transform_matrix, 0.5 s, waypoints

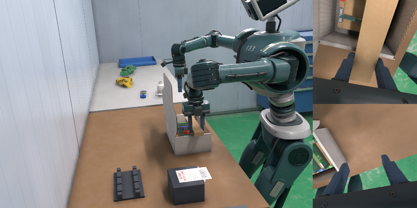R 401 -296 198, 0 1 -100, 0 -100 -1, 64. L 342 75 124, -1 1 -100, -98 -18 1, 40. Base. Camera 431 1281 687, 6 -94 -34, -100 -4 -6
right matrix: 1.000 0.000 0.004 0.401 -0.001 -1.000 0.012 -0.296 0.004 -0.012 -1.000 0.198; gripper: 0.064
left matrix: 0.181 -0.983 -0.010 0.342 -0.983 -0.181 0.007 0.075 -0.009 0.009 -1.000 0.124; gripper: 0.040
base: 0.000 0.000 0.000

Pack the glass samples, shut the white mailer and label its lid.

right matrix: 1.000 -0.001 0.004 0.401 -0.001 -1.000 0.013 -0.296 0.004 -0.013 -1.000 0.198
left matrix: 0.181 -0.983 0.000 0.359 -0.983 -0.181 0.000 -0.008 0.000 0.000 -1.000 0.124; gripper: 0.037
